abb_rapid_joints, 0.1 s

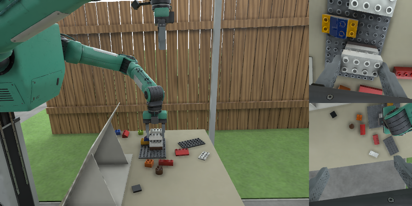R joints 113 15 -91 84 -68 97 -110, 579 6 503, 0 0 -100, 0 100 0, 110. L joints 70 35 -96 100 70 -76 -24, 543 141 81, 0 0 -100, 100 -4 0, 63. Torso joints 707. Base. Camera 548 -773 521, -1 96 -29, 100 -1 -4
T_ROB_R: MoveAbsJ [113.1,14.7,-91.0,83.7,-68.4,97.2,-109.8], vmax, fine, tool0;
T_ROB_R: g_MoveTo 110.0;
T_ROB_L: MoveAbsJ [70.1,35.1,-96.3,99.6,70.3,-75.9,-24.4], vmax, fine, tool0;
T_ROB_L: g_MoveTo 62.6;
Set_torso [707.3];
Set_base [0.0,0.0,0.0];

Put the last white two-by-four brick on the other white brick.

T_ROB_L: MoveAbsJ [69.5,35.1,-96.3,99.3,69.6,-75.1,-24.2], vmax, fine, tool0;
T_ROB_L: g_MoveTo 52.9;
Set_base [0.1,0.0,0.0];
